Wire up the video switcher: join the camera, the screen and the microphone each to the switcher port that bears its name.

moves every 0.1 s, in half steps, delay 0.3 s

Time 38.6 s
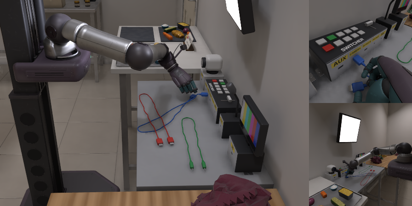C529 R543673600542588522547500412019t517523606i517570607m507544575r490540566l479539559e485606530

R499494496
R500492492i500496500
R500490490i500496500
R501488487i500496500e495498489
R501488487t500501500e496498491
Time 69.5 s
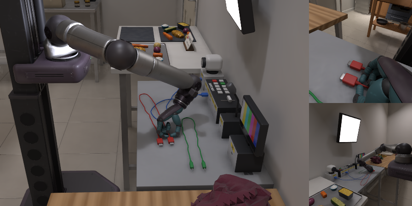C529 R514683512510588453402500479000t518536606i519555607m506543574r490540566l479539560e471596506

Rt500505499i500498499m500500497r500500497l501500497
Rm500500497
Ri501497499m500500497r500500497l501501497
Rt500504499m500500497r500500497
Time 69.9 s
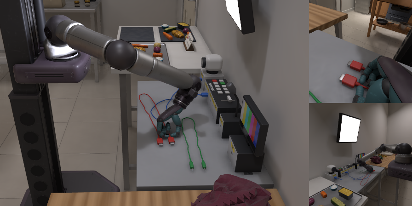C529 R514683512510588453402500479000t518535605i519553607m506543574r490540566l479539560e471596506

Ri501496499m500500497l500500498
Rm500500497r500500497l500500498
hold
Rm500500497r500501497l500501498
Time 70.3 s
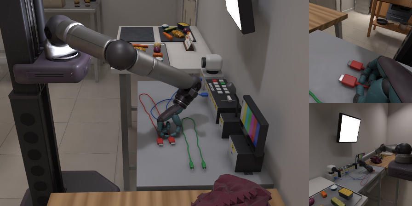C529 R514683512510588453402500479000t518536605i520553607m507543570r490540562l479540556e471596506

R498500500
R498490500m500500497r500501498l500501498
R501478504500498500500e507472505
R507458521500488500500m500501498r499501499e515438519
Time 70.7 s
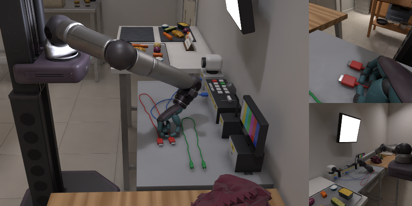C529 R514683513510588453402500479000t518536606i520553607m507544566r490541559l479540553e471596506

R516444542500474500500t500503499i500498499m500501500e527416537
R526440570500456500500m500500502r500501501l500500501e532418548
R535446590500442500500m500500504r500500502l500499502
R538462604500432502500r500500503
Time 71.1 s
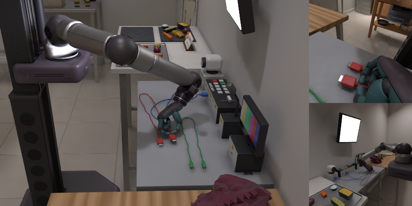C529 R516678515513588454404500473000t518536606i520553608m507544563r490542557l478541552e473588509

R541480608500430500500
R541494608500428500500
R542502605500428500500
R542508605500428500500
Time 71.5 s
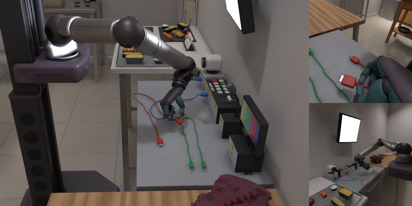C529 R522671529526588460417500445000t518536606i519553608m507544567r490542559l478540553e477580515

R542512605500428500500e527502553
R542512605500430500500m500500501l501500501e524504550
R542512605500430500500
R543508599500432500500
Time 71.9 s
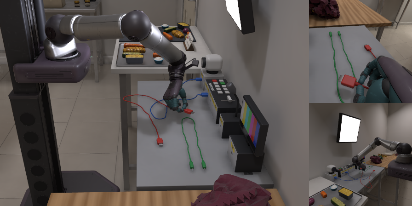C529 R531672550542588476451500413000t518536606i519553608m507544567r490542560l478540554e484577528

R543506591500438500500
R544502566502454500500
R543502544502472500500i500497498m500500499
R537502518502486498500r500500499
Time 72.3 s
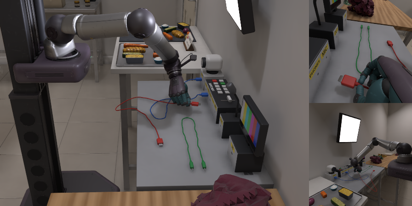C529 R539674568547588494489499401000t518536606i519553608m507544568r490542560l479540554e487576536

R527502508i500497499
Rm500500501r500499500
R504500499500500500500
R500498498
